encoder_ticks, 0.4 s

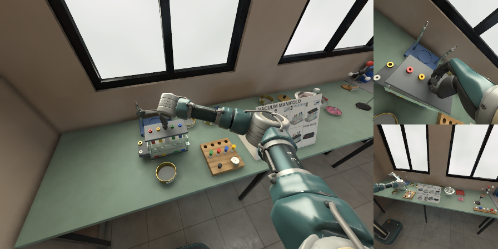R joints 72 28 -80 92 42 -73 63, 628 -14 198, -1 1 -100, 100 6 -1, 17, tips 15 30 124, 24 63 126, 6 61 125, -10 43 56, -22 42 51. Torso joints 780. Base. Head -12 46. Camera 135 -19 702, 68 -14 -72, -21 -98 0
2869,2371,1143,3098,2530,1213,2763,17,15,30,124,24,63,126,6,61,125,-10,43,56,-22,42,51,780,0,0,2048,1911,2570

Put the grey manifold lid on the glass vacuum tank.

2859,2371,1134,3095,2515,1225,2771,2,18,53,116,22,49,121,6,51,121,-10,43,56,-21,41,51,781,0,0,2048,1911,2570
